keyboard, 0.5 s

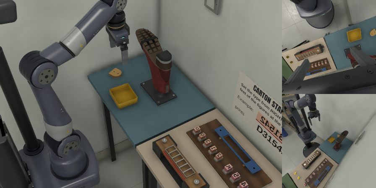R -108 832 1053, 0 100 0, -42 0 91, 110. Base. Camera 1342, -2 71 71, 100 3 0

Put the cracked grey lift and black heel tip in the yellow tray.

> w1 B 2 115 0.1
